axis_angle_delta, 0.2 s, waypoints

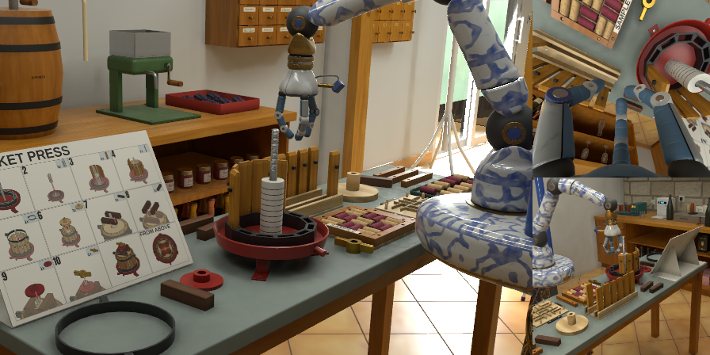R 506 158 246, 0 1 -100, 11 99 1, 26, tips 0 -36 147, 12 7 147, -12 7 147. Base. Camera -417 1544 572, 57 -78 -25, -80 -59 4

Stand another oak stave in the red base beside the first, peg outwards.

position: 0.9 -4.4 -0.9; rotation: -0.03 -0.01 -1.00 15.8; gripper: 2.6; thumb: 0.0 0.1 0.0; index: 0.0 0.0 0.0; middle: 0.0 0.0 0.0
